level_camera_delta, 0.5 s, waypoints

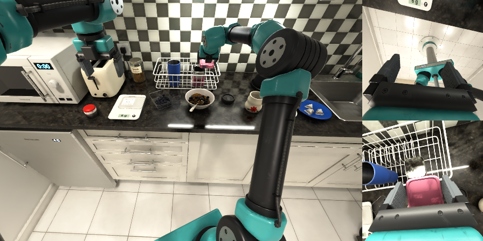R 142 365 834, 2 77 64, 100 1 -4, 81. L -254 246 475, 0 100 0, 100 0 -4, 94. Camera 593, 0 71 70, 100 0 0

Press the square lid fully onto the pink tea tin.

R491518533507501506490 L500500500
